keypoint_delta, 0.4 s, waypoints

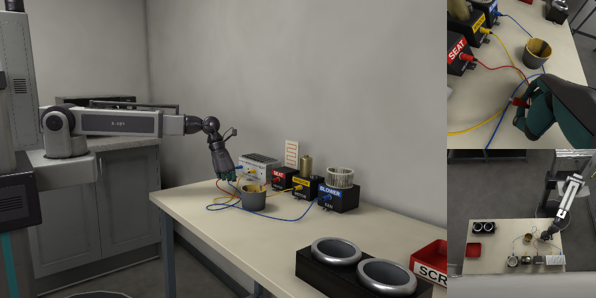R 26 397 1254, 15 90 41, 29 36 -89, 0, tips 17 36 104, 19 59 104, 7 32 70, -8 29 64, -17 31 56. Base. Camera 1297, 0 21 98, 100 1 0

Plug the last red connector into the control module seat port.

R558514531461492518473498515t502515491i503485490m500500500r499501499l501500501
